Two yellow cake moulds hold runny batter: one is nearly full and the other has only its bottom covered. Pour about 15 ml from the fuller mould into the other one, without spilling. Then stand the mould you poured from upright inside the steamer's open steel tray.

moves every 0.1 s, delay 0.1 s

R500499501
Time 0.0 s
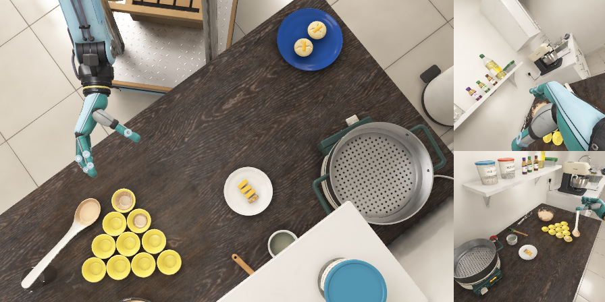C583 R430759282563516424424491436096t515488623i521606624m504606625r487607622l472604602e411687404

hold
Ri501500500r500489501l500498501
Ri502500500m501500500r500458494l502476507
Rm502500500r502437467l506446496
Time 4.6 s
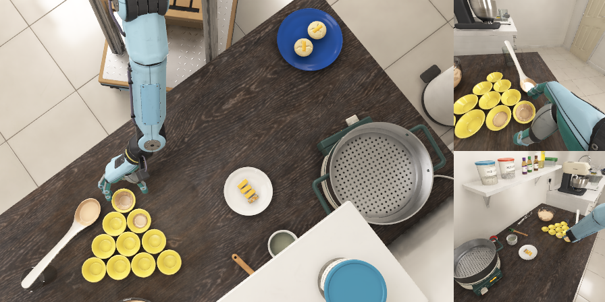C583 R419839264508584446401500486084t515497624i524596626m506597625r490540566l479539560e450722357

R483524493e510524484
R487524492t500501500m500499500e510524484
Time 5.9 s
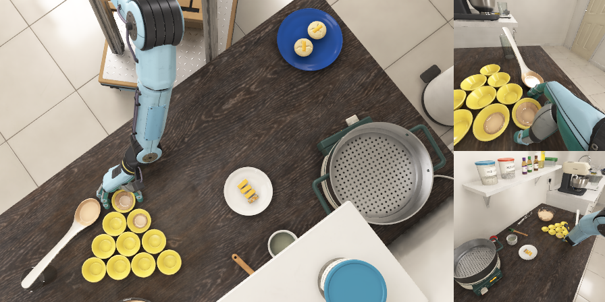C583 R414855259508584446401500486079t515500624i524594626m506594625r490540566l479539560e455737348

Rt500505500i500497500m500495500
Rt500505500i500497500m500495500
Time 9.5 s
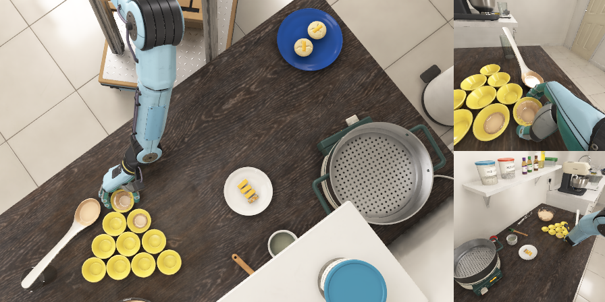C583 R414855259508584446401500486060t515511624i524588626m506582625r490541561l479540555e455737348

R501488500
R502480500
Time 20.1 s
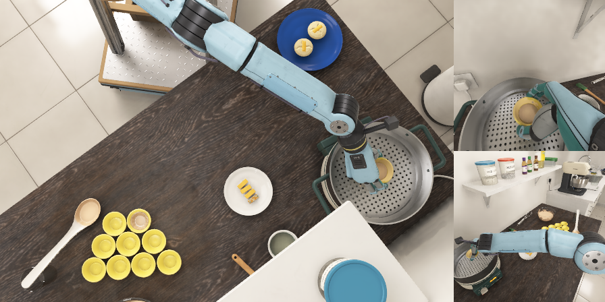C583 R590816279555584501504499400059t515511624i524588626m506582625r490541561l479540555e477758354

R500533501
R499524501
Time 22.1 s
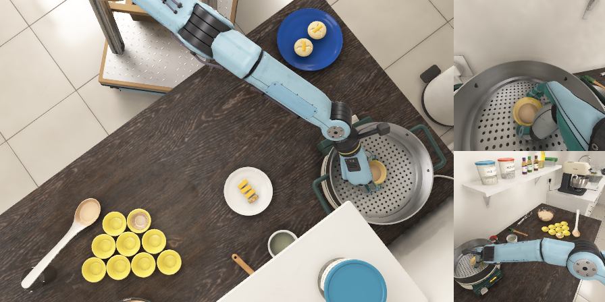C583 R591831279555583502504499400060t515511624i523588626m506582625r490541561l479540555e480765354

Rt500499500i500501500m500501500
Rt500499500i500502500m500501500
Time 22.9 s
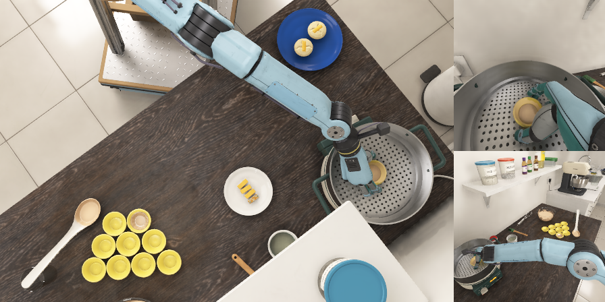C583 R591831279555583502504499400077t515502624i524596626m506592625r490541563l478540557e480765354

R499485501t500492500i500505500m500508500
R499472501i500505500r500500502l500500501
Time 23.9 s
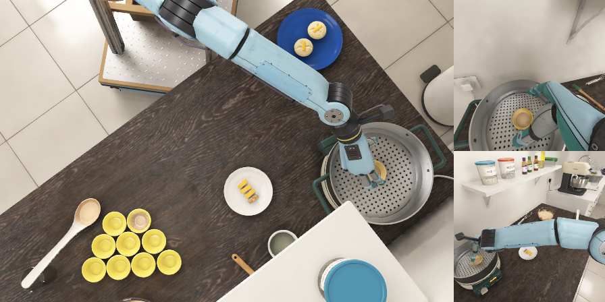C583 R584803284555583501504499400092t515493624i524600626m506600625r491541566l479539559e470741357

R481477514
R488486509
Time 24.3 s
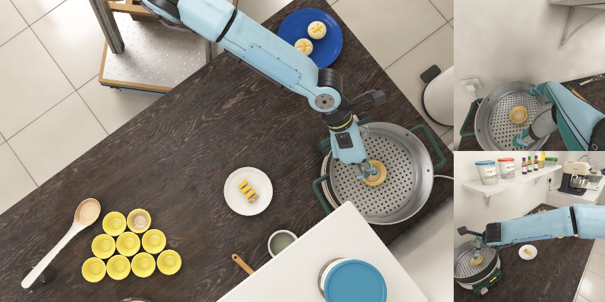C583 R577794289555583501504499400092t515493624i524600626m506600625r491541566l479539559e464730361

hold
hold
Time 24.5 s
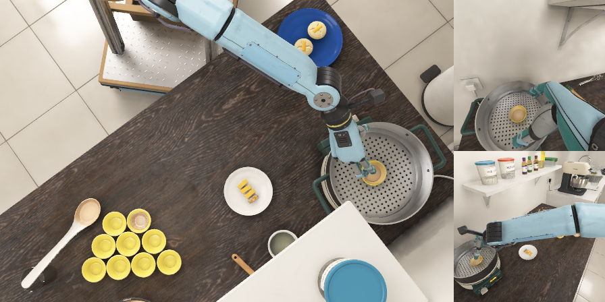C583 R577794289555583501504499400092t515493624i524600626m506600625r491541566l479539559e463729361

hold
hold
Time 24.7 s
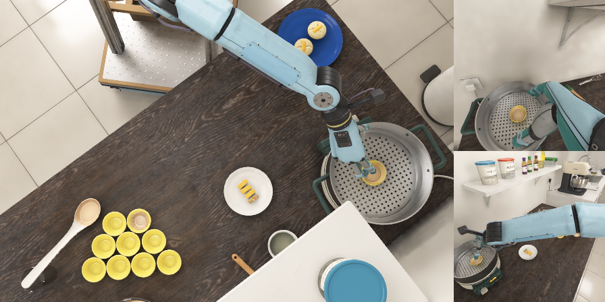C583 R577794289555583501504499400092t515493624i524600626m506600625r491541566l479539559e463729361

hold
hold
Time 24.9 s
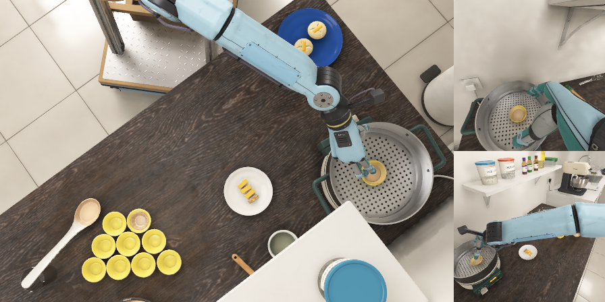C583 R577794289555583501504499400092t515493624i524600626m506600625r491541566l479539559e463729361

hold
hold
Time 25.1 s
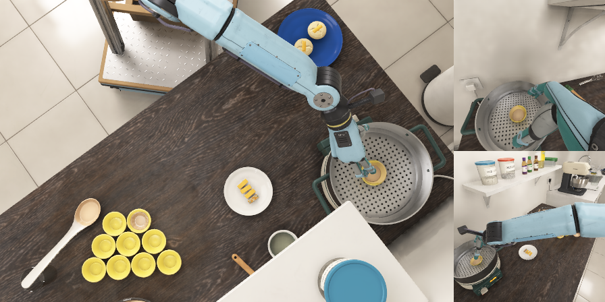C583 R577794289555583502504499400092t515493624i524600626m506600625r491541566l479539559e463729361

hold
hold
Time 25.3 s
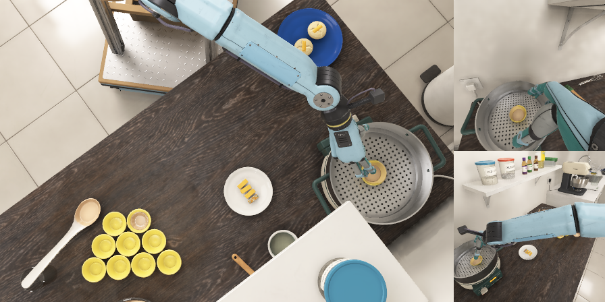C583 R577794289555583502504499400092t515493624i524600626m506600625r491541566l479539559e463729361

hold
hold
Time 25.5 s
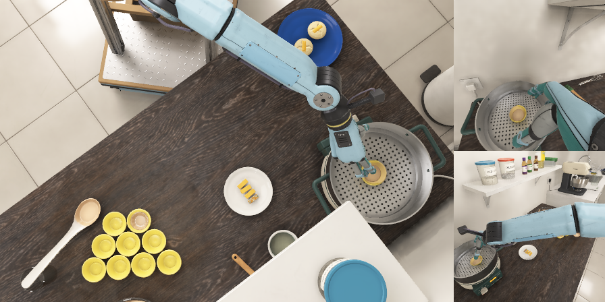C583 R577794289555583502504499400092t515493624i524600626m506600625r491541566l479539559e463729361

hold
hold
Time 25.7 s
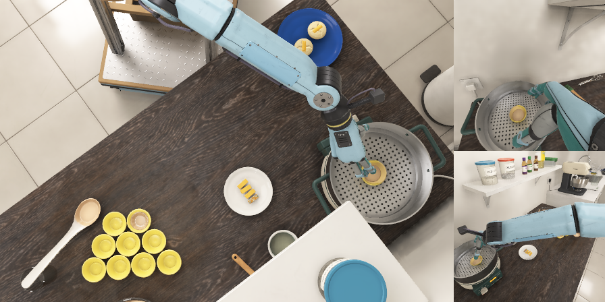C583 R577794289555583502504499400092t515493624i524600626m506600625r491541566l479539559e463729361

done
